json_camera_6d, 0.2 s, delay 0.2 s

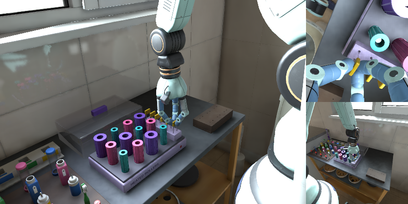R 67 58 767, 11 90 42, -70 -23 67, 3, tips 0 -13 147, 6 4 146, -6 4 145. Base. Camera 1272, -5 -89 -46
{"arm": {"position": [0.067, 0.058, 0.767], "rotation": [-0.704, 0.369, -0.607, -0.702, -0.232, 0.673], "gripper": 0.003, "thumb": [0.000, -0.013, 0.147], "index": [0.006, 0.004, 0.146], "middle": [-0.006, 0.004, 0.145]}, "base": [0.000, 0.000, 0.000]}

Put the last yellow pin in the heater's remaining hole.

{"arm": {"position": [0.067, 0.061, 0.769], "rotation": [-0.704, 0.369, -0.607, -0.702, -0.232, 0.673], "gripper": 0.013, "thumb": [0.000, -0.018, 0.147], "index": [0.011, 0.006, 0.146], "middle": [-0.011, 0.007, 0.146]}, "base": [0.000, 0.000, 0.000]}
